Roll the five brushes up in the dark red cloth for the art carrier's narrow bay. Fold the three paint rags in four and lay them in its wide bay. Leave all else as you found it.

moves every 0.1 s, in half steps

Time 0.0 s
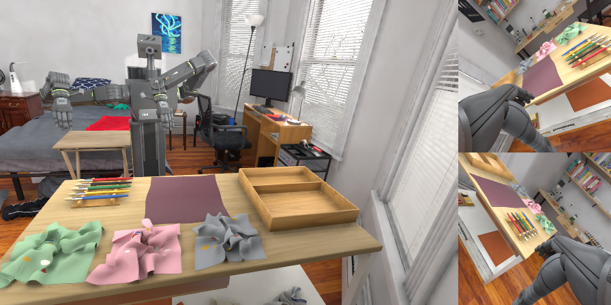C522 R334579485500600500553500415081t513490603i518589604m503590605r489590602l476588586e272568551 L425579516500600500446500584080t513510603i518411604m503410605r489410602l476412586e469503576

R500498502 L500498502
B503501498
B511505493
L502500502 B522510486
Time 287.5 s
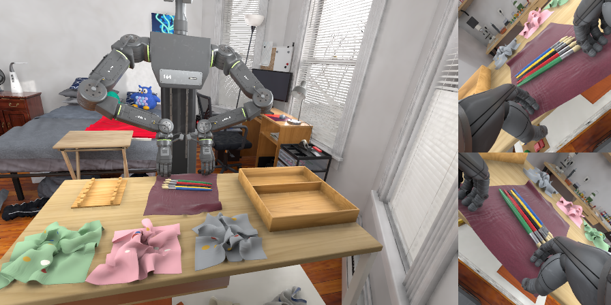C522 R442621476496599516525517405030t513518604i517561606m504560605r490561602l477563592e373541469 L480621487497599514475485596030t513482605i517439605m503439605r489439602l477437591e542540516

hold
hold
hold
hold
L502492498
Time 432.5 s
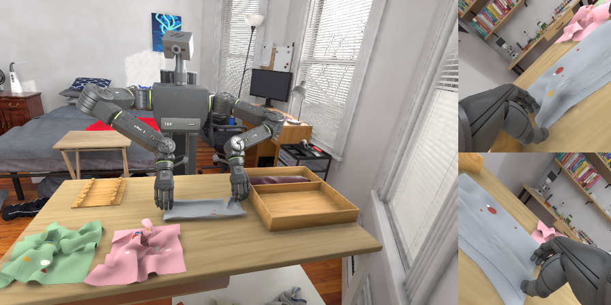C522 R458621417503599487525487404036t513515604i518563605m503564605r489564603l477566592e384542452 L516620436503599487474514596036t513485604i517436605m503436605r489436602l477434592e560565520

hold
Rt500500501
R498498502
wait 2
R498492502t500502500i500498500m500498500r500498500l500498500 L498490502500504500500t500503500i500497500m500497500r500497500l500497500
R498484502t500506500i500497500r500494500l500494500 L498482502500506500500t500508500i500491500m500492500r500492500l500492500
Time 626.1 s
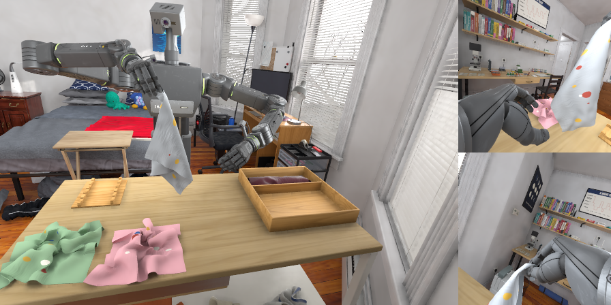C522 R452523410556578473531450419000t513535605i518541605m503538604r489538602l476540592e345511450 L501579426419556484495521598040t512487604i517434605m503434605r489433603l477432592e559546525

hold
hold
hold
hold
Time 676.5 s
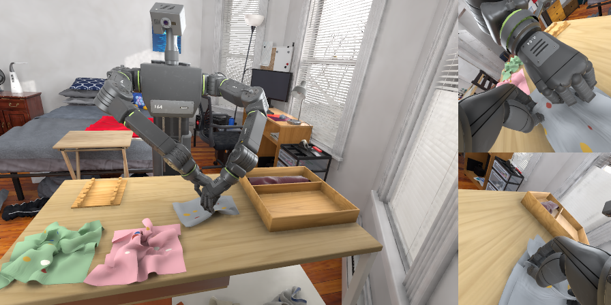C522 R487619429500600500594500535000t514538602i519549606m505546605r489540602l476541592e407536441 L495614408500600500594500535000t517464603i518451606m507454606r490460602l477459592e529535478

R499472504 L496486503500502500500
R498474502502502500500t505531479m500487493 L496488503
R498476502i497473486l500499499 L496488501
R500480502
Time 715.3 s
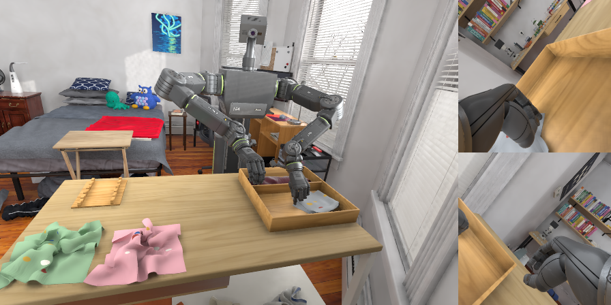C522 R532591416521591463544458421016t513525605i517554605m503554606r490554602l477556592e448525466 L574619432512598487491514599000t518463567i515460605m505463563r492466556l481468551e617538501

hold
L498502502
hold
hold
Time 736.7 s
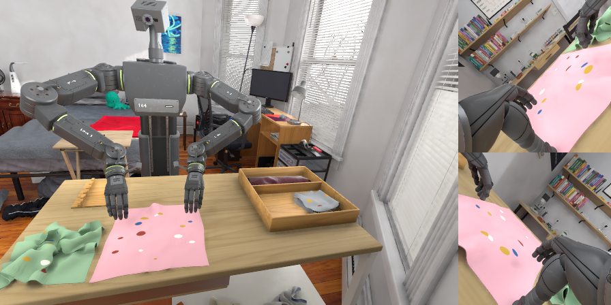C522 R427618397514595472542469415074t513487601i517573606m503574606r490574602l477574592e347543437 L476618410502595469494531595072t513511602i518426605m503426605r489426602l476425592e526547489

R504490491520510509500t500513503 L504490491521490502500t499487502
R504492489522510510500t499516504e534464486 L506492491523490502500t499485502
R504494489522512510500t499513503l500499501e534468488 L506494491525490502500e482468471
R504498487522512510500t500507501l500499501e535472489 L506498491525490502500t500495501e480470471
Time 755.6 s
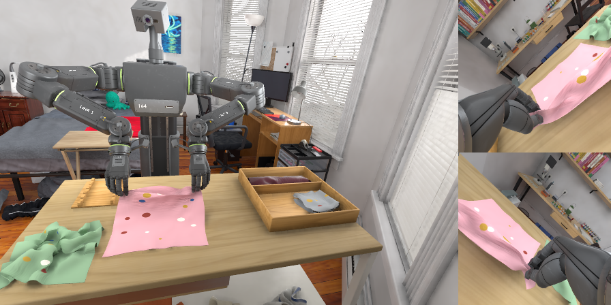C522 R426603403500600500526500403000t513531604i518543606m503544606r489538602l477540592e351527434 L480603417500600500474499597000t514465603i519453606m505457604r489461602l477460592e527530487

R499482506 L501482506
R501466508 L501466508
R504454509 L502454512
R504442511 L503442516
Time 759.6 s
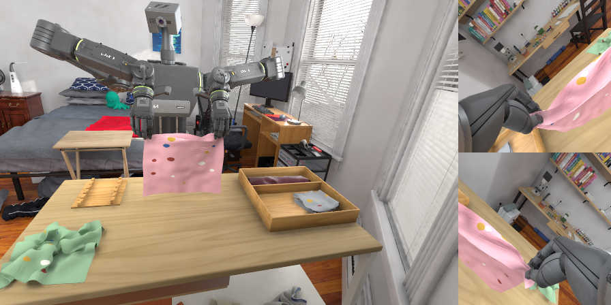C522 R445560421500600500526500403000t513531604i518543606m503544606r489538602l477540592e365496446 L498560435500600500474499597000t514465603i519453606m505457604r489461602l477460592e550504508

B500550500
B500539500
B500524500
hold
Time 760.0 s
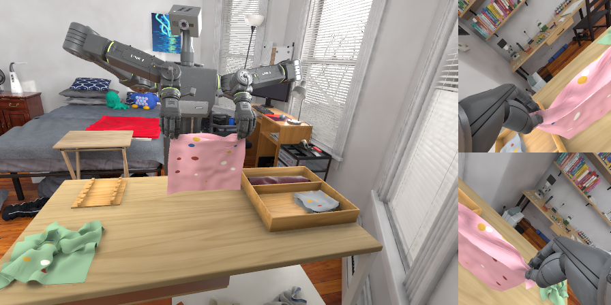C522 R462560426499600500526500403000t513531604i518543606m503544606r489538602l477540592e380497451 L516560440499600500474499597000t514465603i519453606m505457604r489461602l477460592e566504511

hold
hold
hold
hold
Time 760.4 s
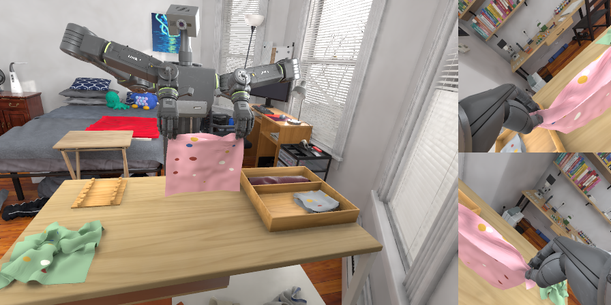C522 R460560425500600500526500403000t513531604i518543606m503544606r489538602l477540592e380496451 L513560439500600501474499597000t514465603i519453606m505457604r489461602l477460592e566504511

hold
hold
hold
hold
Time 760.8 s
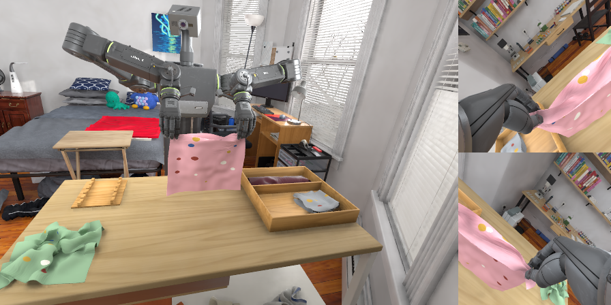C522 R461560425500600500526500403000t513531604i518543606m503544606r489538602l477540592e381496451 L515560440500600500474499597000t514465603i519453606m505457604r489461602l477460592e566504511

hold
hold
hold
hold
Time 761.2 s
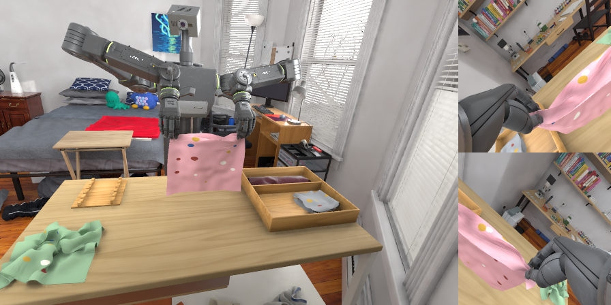C522 R461560425500600500526500403000t513531604i518543606m503544606r489538602l477540592e381496451 L515560440500600500474499597000t514465603i519453606m505457604r489461602l477460592e566504511

hold
hold
hold
hold
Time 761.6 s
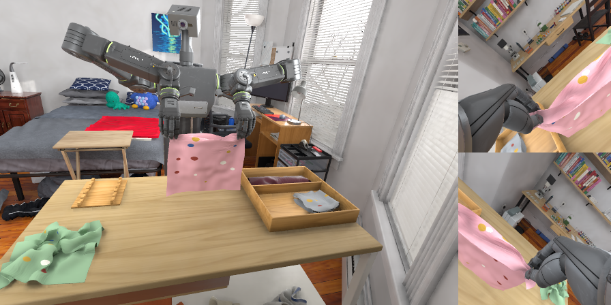C522 R461560425500600500526500403000t513531604i518543606m503544606r489538602l477540592e381496451 L514560440500600500474499597000t514465603i519453606m505457604r489461602l477460592e566504511

hold
hold
hold
hold
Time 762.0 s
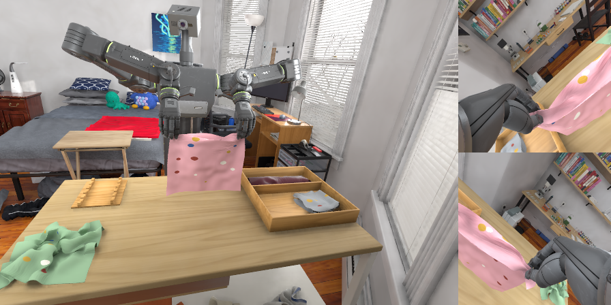C522 R461560425500600500526500403000t513531604i518543606m503544606r489538602l477540592e381496451 L515560440500600500474499597000t514465603i519453606m505457604r489461602l477460592e566504511

hold
hold
hold
hold
hold
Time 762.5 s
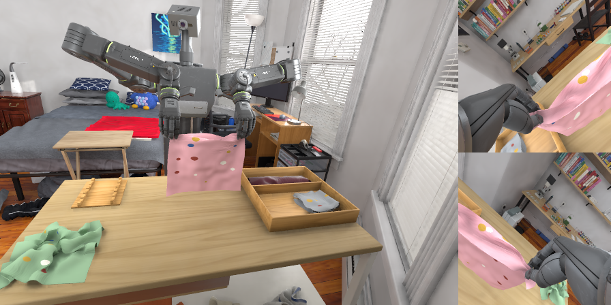C522 R461560425500600500526500403000t513531604i518543606m503544606r489538602l477540592e381496451 L515560440500600500474499597000t514465603i519453606m505457604r489461602l477460592e566504511

R500504500 L500504500
R499512496 L502512498
R501524492 L502524491
R502532487 L504532487
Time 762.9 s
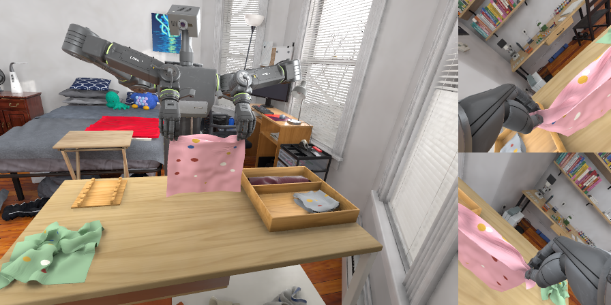C522 R461562425500600500526500403000t513531604i518543606m503544606r489538602l477540592e381497450 L515561439500600500474500597000t514465603i519453606m505457604r489461602l477460592e566505511

R503538483 L505540483
R505540481 L505542481
R504540479 L506542479498500498500
R505540475498500498500 L507540474496500499500
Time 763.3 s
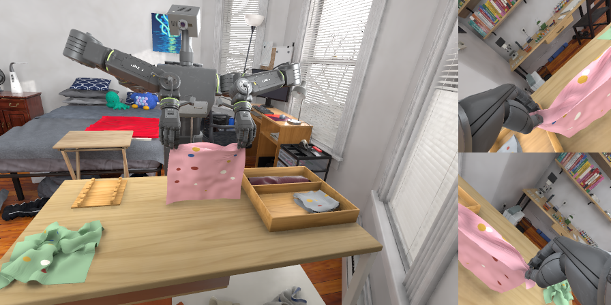C522 R462568421500600500526500403000t513531604i518543606m503544606r489538602l477540592e383501448 L516568436500600500474499597000t514465603i519453606m505457604r489461602l477460592e566508508

R507540470496500499500 L509540470
R510540464e522522488 L508540466496500499500
R509542462496500499500 L509540462496500499500
R509542460493500497500 L511542459494500499500e487518474
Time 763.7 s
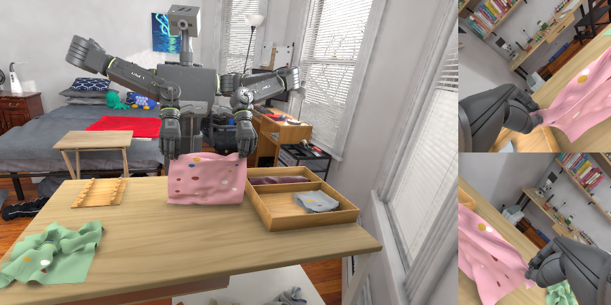C522 R463575415500600499526499403000t513531604i518543606m503544606r489538602l477540592e386505446 L517575430500600498474502597000t514465603i519453606m505457604r489461602l477460592e565512505

R509542460 L511542461494500499500
R509544462493500497500 L509544462
R509546462 L509544462496500499500
R510548464496500499500 L509548462496500499500
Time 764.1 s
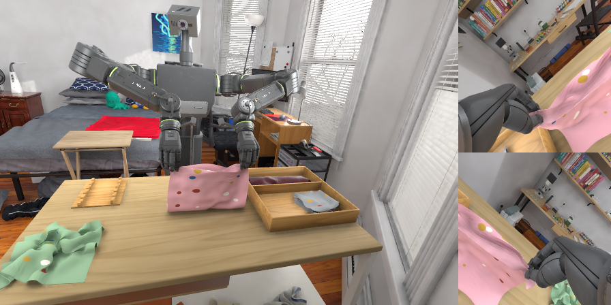C522 R465582409501600496526495404000t513531604i518543606m503544606r489538602l477540592e389511444 L519583423501600496474504597000t514465603i519453606m505457604r489461602l477460592e563516500

R508548464496500499500 L510548464493500497500
R508548466496500499500 L508548466
R508550468496500499500 L508550468
R508552468496500499500e529534493 L509552470496500499500
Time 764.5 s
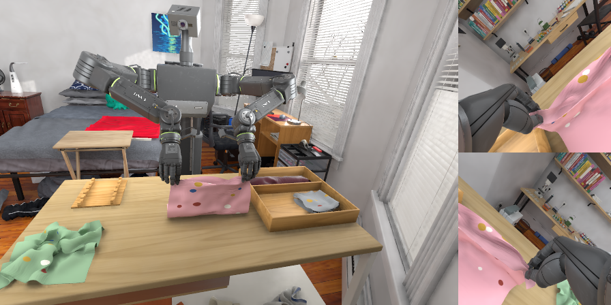C522 R467591402502600494526494404000t513531604i518543606m503544606r489538602l477540592e392517443 L521591417502600494474506596000t514465603i519453606m505457604r489461602l477460592e560521496

R507556470496500499500 L509554470e481534475
R507554472 L507554472e481534477
R504546477 L506546479e482524479
R503536485498500498500 L503536485498500500500
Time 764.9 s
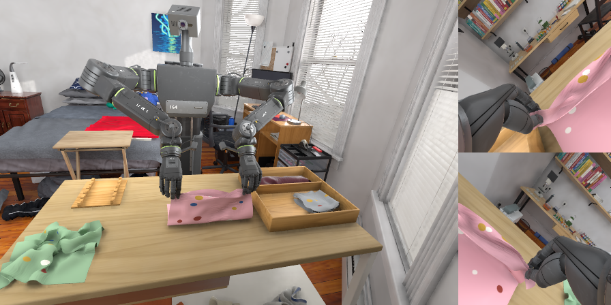C522 R468600397502600493526492404000t513531604i518543606m503544606r489538602l477540592e396522442 L522600412502600493474508596000t514465603i519453606m505457604r489461602l477460592e558526493

R501520492 L501520492
hold
hold
hold
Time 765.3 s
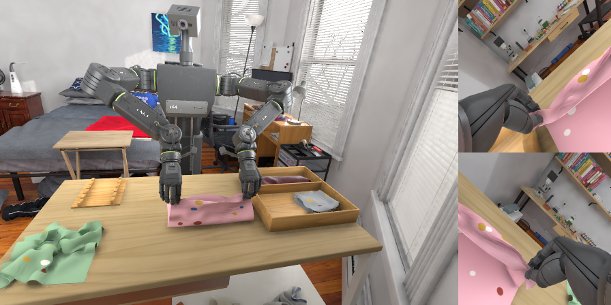C522 R468603396502600492526491404000t513531604i518543606m503544606r489538602l477540592e397524442 L522603410502600492474508596000t514465603i519453606m505457604r489461602l477460592e557528492

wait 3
R499494496 L502496498
R502488489 L502494491
R505480483 L505492483
R506474477 L506492477
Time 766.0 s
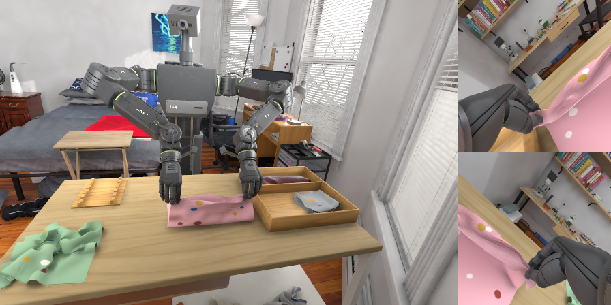C522 R469601394502600492526491404000t513531604i518543606m503544606r489538602l477540592e397524442 L523602409502600492474508596000t514465603i519453606m505457604r489461602l477460592e556527491

R506474479 L506492477
R505478481 L505492481
L502496489
R498496500 L500500498
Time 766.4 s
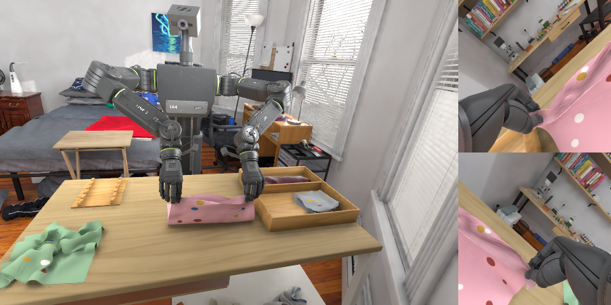C522 R470598391502600492526491404000t513531604i518543606m503544606r489538602l477540592e398522442 L524601405502600492474508596000t514465603i519453606m505457604r489461602l477460592e555527490

R496506509 L497508507
R494512513502500502500 L496512511
R495516517 L496514513502500500500
R493516520 L496516513
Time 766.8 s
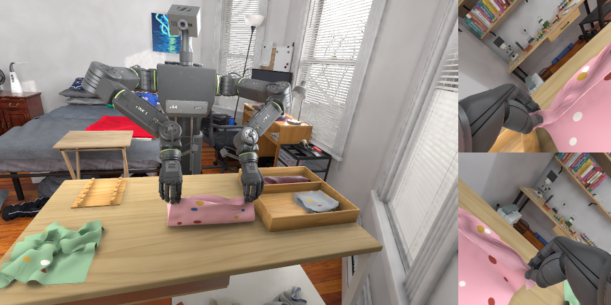C522 R469599392502600492526492404000t513531604i518543606m503544606r489538602l477540592e398523442 L524603406502600492474508596000t514465603i519453606m505457604r489461602l477460592e555528490

R493518526502500500500 L495518517
R491520528502500500500 L494518521504500501500
R490522534504500501500 L493520528
R491524538504500501500 L491520530504500501500e505504505
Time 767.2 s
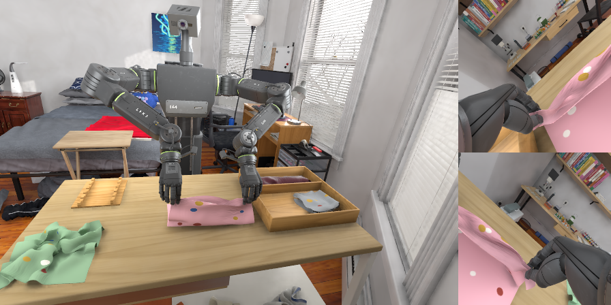C522 R468603396502600494526493404000t513531604i518543606m503544606r489538602l477540592e397525442 L523606409501600494474506596000t514465603i519453606m505457605r489461602l477460592e556530491

R489526539504500501500e496508501 L492522532504500501500e500504502
R489528539504500501500 L492522532504500501500
R490528534504500501500 L493522530504500501500
R490530532506500501500 L493524526504500501500
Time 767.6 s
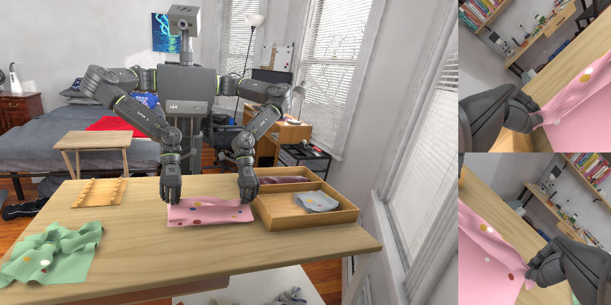C522 R467607402501600496526496403000t513531604i518543606m503544606r489538602l477540592e396526442 L522610414501600496474504597000t514465603i519453606m505457605r489461602l477460592e556531492

R491528530506500501500 L494522523506500501500
R493528528 L494524521
R492528524504500501500 L493522520504500501500
R494528521 L495522515
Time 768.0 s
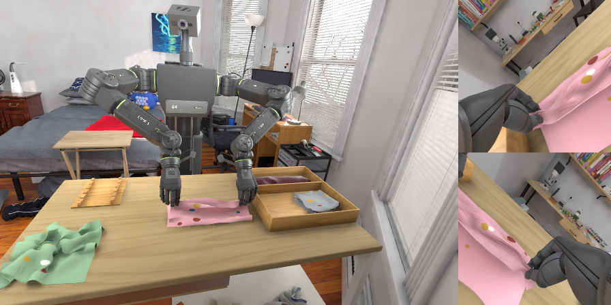C522 R466612407500600499526499403000t513531604i518543606m503544606r489538602l477540592e395529442 L521614417500600499474501597000t514465603i519453606m505457605r489461602l477460592e557533492

R495530517 L496522513502500500500
R497530515 L498522511
R498526511 L497518507
R498520509 L499514504
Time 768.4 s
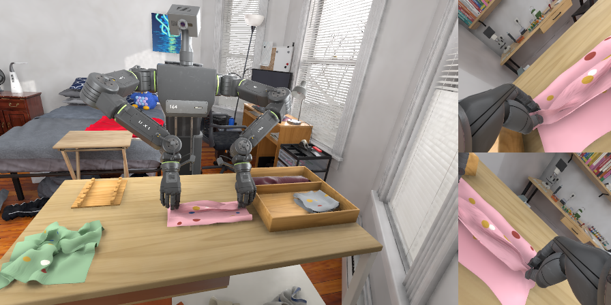C522 R465617409500600500526500403000t513531604i518543606m503544606r489538602l477540592e395532442 L520618419500600500474500597000t514465603i519453606m505457605r489461602l477460592e557535492

L499508504
hold
R498502502
Re508494499
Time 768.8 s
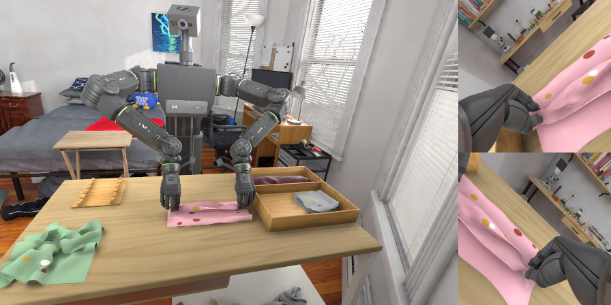C522 R465619410500600500526500403000t513531604i518543606m503544606r489538602l477540592e395534442 L520619419500600500474500597000t514464603i519453606m505456605r489461602l477460592e556536492

Le495500495
hold
hold
L498502502
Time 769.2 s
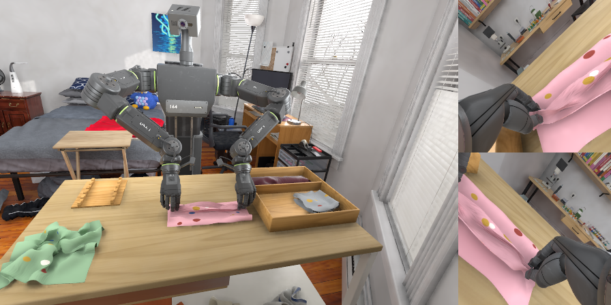C522 R465619410500600500526500403000t513531604i518543606m503544606r489538602l477540592e396532442 L520619419500600500474500597000t514464603i519453606m505456605r489461602l477460592e556535492

hold
R500498500 L500500500
R501498496 L502500498
R503498493 L503500493
R502498489 L504500489
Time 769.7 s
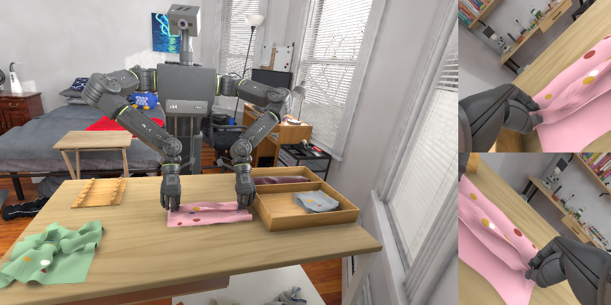C522 R465619409500600500526500403000t513531604i518543606m503544606r489538602l477540592e397532442 L520619419500600500474500597000t514464603i519453606m505456605r489461602l477460592e556535492

R504500489 L504500487
R504502487 L504502487
R504504489 L504504487
R502506489 L504506489
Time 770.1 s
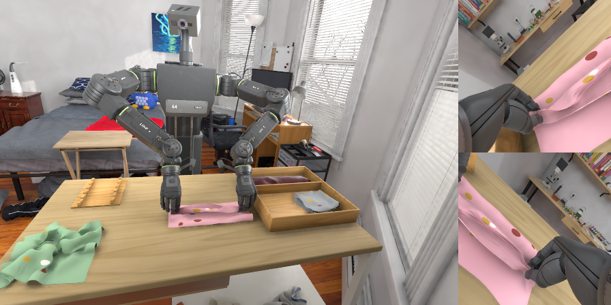C522 R466619407500600500526500403000t513531604i518543606m503544606r489538602l477540592e398533442 L521619416500600500474500597000t514464603i519453606m505456605r489461602l477460592e555536491

L503504493
hold
Lr500501500
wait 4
R498500500
hold
hold
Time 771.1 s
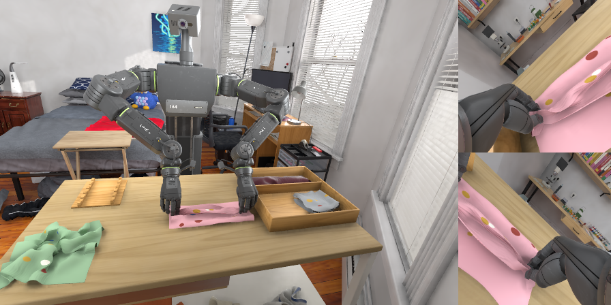C522 R466620406500600500526500403000t513531604i518543606m503544606r489538602l477540592e398533442 L522620415500600500474500597000t514464603i519453606m505456605r489462602l477460592e555536490

hold
R498502502 L498502502
R498504502
R498508502 L498504502
R498510502
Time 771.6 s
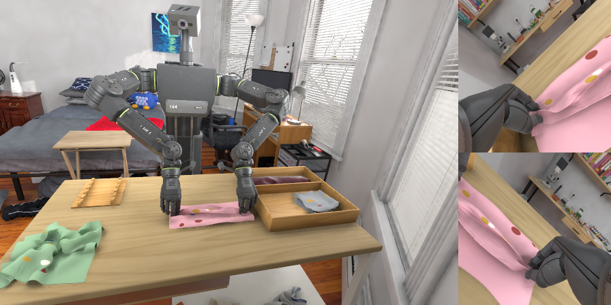C522 R466621406500600500526500403000t513531604i518543606m503544606r489538602l477540592e398534442 L522620415500600500474500597000t514464603i519453606m505456605r489462602l477460592e554536490

R498510502 L498502500
R498508502 L500502500
L500502500
R498506500
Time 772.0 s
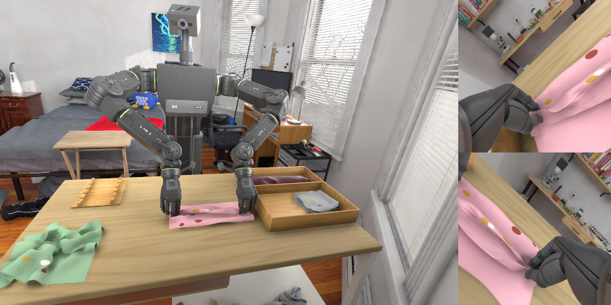C522 R466621406500600500526500403000t513531604i518543606m503544606r489538602l477540592e398534442 L522621415500600500474500597000t514464603i519453606m505456605r489462602l477460592e554537490

R498504500 L500502502
hold
hold
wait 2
R498504502 L498502500
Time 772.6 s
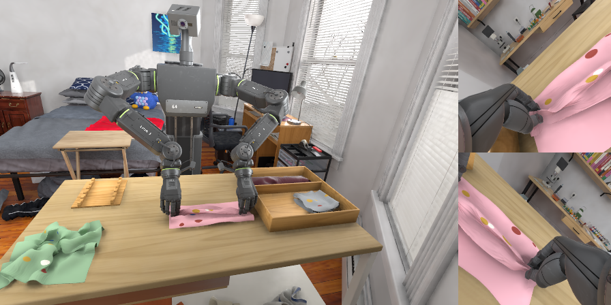C522 R466621406500600500526500403000t513531604i518543606m503544606r489538602l477540592e398534442 L522621415500600500474500597000t514464603i519453606m505456605r489462602l477460592e554537490

L498504500
R498502502
hold
R497504505 L499502504
R497504507 L498502509
